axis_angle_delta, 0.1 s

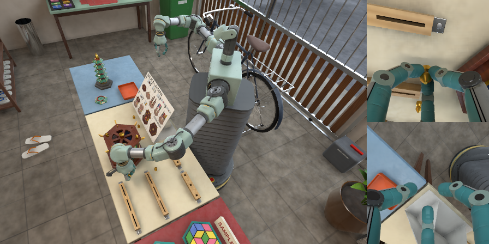R 485 -349 305, 0 0 -100, -80 60 0, 34, tips 0 -25 146, 21 12 147, -22 12 146. L 468 556 73, -8 -3 -100, 97 -24 -7, 8, tips 0 10 145, 13 -7 146, -10 -6 146. Base. Camera 149 1103 1241, 5 -65 -76, -99 -15 7

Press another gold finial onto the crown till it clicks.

right position: 0.0 0.0 0.0; rotation: 0.98 -0.17 -0.04 0.1; gripper: 3.4; index: 0.0 0.0 0.0; middle: 0.0 0.0 0.0
left position: -0.1 0.0 6.5; rotation: -0.57 0.82 0.06 0.2; gripper: 1.1; thumb: 0.0 -1.9 -1.1; index: -2.6 1.5 -1.8; middle: 2.5 1.5 -1.9
base: 0.0 0.0 0.0
